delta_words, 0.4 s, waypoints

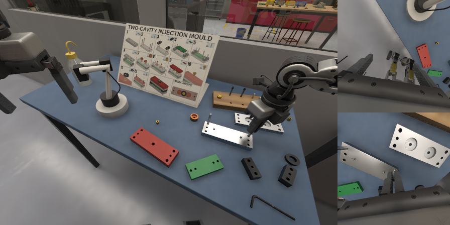R 283 354 272, 0 100 0, 95 0 31, 6. L -270 182 212, 0 100 0, 97 0 26, 110. Base. Camera 1253, 0 71 70, 100 0 0

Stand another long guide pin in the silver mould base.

R up 3 near 1 tipaway 0 close 6 L right 0 B500500500
